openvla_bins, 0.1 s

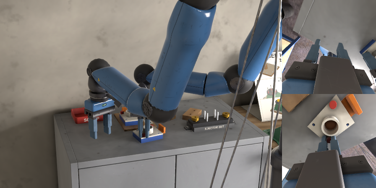R 11 143 1678, -1 94 35, 100 4 -8, 13. L -139 131 1592, -1 94 34, 74 -22 64, 49. Base. Camera 1639, 0 -94 -34

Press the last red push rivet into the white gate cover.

128 126 127 128 128 128 0 128 128 128 128 128 128 132 128 128 128
